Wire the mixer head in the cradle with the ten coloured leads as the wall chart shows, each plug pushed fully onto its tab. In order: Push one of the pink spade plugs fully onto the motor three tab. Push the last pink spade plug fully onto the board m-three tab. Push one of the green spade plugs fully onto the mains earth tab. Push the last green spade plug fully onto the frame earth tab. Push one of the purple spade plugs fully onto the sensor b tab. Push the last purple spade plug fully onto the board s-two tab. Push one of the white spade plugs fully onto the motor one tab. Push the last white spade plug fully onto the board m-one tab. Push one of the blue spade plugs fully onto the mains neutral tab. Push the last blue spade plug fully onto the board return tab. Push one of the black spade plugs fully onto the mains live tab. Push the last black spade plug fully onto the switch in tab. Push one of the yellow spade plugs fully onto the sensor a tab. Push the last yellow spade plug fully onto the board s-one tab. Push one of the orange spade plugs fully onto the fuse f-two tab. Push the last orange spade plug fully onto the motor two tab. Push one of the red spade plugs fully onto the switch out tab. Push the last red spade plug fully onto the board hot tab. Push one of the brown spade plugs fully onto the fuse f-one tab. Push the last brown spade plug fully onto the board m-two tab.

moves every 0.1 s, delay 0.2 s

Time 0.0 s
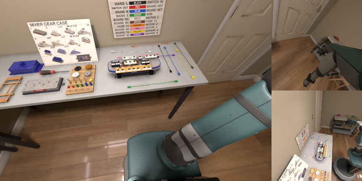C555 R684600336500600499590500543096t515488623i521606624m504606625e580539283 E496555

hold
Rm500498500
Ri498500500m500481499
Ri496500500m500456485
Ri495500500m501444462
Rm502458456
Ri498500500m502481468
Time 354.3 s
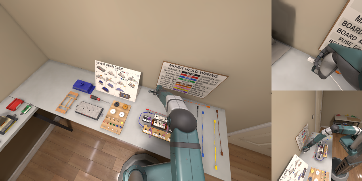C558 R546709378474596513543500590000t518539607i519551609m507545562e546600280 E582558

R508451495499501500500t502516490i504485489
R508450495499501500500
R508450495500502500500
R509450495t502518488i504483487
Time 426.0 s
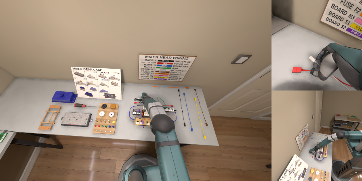C558 R516733370471596501530509595006t518532607i518563607m506543573e531618281 E582558

Ri501495500
Ri501495500
Rt500501500i501495500
Rt500496500i500495500
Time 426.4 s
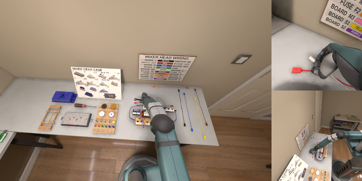C558 R516733370471596501530508595000t518537607i518559608m506543574e531618281 E582558

Rt500500499i500498499
Rt501510494i501491494m500500498
Rt503521487i504484488m500500497
R500499500500500500500t504525482i505479483m500500497
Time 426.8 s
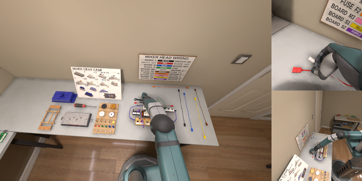C558 R516734370471596500530509595000t518535606i519553607m506543574e531618281 E582558

Rt503522485i504481486m500500497
Rt502518488i503484489m500500497
R500500500t502515491i503487492m500500497
Rt501513493i502489494m500500497
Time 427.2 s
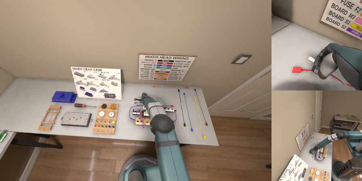C558 R516734370471596500530509595000t518539606i520551606m506543571e531618281 E582558

Ri502489493m500500497
Rt502513492m500500497
Rt502514492i503488493m500500497
Rm500500497
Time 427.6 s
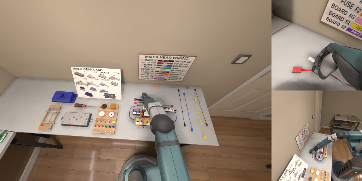C558 R516734370471596500530509595000t518539607i519551607m506543567e531618281 E582558

Rm500501498
R500499500t502515490i503487491
R500494500t503518488i504484489m500501499
R500487500m500501499
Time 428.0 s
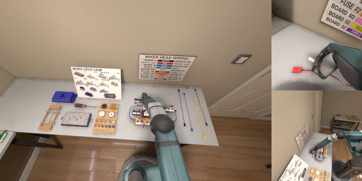C558 R516733370471596500530509595000t518539607i519551608m506544563e531618281 E582558

R501479499t502514491i503488492
R502474498t502515490i503487491
R503474498t502516490
R504476498i503486490
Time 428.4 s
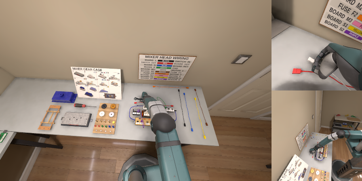C558 R516729370471596500530509595000t518539607i519551608m506545562e531613281 E582558

R504480498499501500500t502517489
R504483498
R503487498t502518488i503485489
R502490499
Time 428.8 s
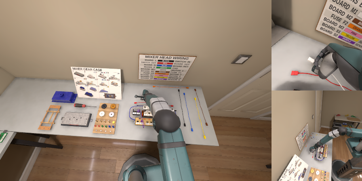C558 R517718369471596501530509595000t518539607i519551608m506545562e532602280 E582558

R501495499t503519487i504484488
hold
Rt503520486i504483487
hold
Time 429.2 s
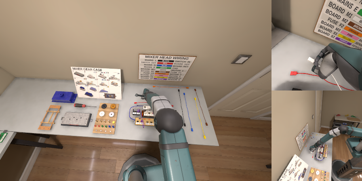C558 R518714369471596500531509595000t518539607i519551608m506545562e533598279 E582558

Rt503521485i504482486
hold
hold
Rt503522484i504481485
